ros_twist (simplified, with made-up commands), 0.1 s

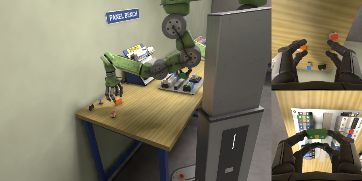R 408 -5 120, 1 1 -100, 67 74 1, 48, tips 19 -31 146, 18 33 146, -18 5 139, -18 -5 139. L 261 533 108, 1 -1 -100, -77 64 -1, 56, tips 19 36 147, 18 -36 147, -18 -36 147, -18 36 147. Base. Camera -764 546 614, 90 -13 -42, -19 -98 -10

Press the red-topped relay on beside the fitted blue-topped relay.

right_twist: {linear: {x: -0.011, y: -0.145, z: -0.026}, angular: {x: -0.02, y: 0.00, z: -0.12}}
right_gripper: {position: 0.033}
right_thumb: {thumb_x: 0.000, thumb_y: 0.000, thumb_z: 0.000}
right_index: {index_x: 0.000, index_y: 0.000, index_z: 0.000}
right_middle: {middle_x: 0.000, middle_y: 0.000, middle_z: 0.000}
right_ring: {ring_x: 0.000, ring_y: 0.000, ring_z: 0.000}
left_twist: {linear: {x: -0.136, y: 0.113, z: -0.099}, angular: {x: -0.01, y: -0.01, z: 0.60}}
left_gripper: {position: 0.056}
left_thumb: {thumb_x: 0.000, thumb_y: 0.000, thumb_z: 0.000}
left_index: {index_x: 0.000, index_y: 0.000, index_z: 0.000}
left_middle: {middle_x: 0.000, middle_y: 0.000, middle_z: 0.000}
left_ring: {ring_x: 0.000, ring_y: 0.000, ring_z: 0.000}
cmd_vel: {linear: {x: 0.000, y: 0.000}, angular: {z: 0.00}}
